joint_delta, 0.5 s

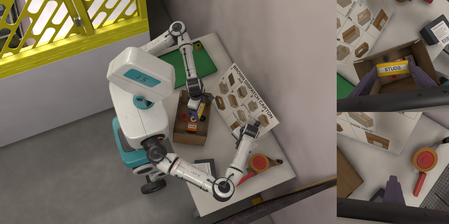R joints 98 52 -101 97 -86 85 24, 481 -279 168, 0 0 -100, 34 -94 0, 0. L joints 105 14 -91 116 94 -81 61, 349 -32 238, 16 -13 -98, -65 -76 0, 89. Torso joints 382. Base. Camera 3 -551 1664, 12 37 -92, 94 -33 -1

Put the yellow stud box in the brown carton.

R498500499500499498500500 L507379491394493495625490 T501
